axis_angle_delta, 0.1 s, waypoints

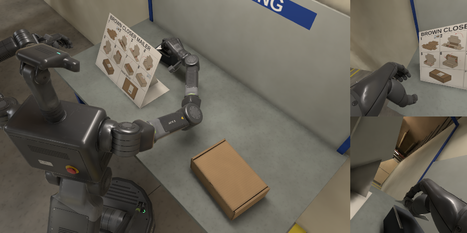R 703 -168 134, 51 60 -62, 40 47 79, 0, tips 14 45 122, 21 52 125, 10 55 126, -12 48 121, -28 51 109. L 497 262 189, 18 -35 -92, -98 -6 -17, 51, tips 15 -14 125, 21 -79 125, 4 -79 125, -12 -80 122, -27 -81 110. Base. Camera -432 -503 1107, 58 14 -80, 24 -97 0

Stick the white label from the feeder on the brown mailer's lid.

right position: -1.2 -1.5 4.3; rotation: -0.15 0.69 0.71 0.7; thumb: 0.8 3.2 -1.9; index: -0.2 -2.3 -1.2; middle: -0.5 -1.6 -0.8; ring: 0.1 -0.4 -0.2; little: 0.0 0.0 0.0
left position: 0.1 0.0 0.0; gripper: 5.0; thumb: 0.0 0.0 0.0; ring: 0.0 -0.1 0.0; little: 0.0 0.0 0.0
base: 0.0 0.0 0.0
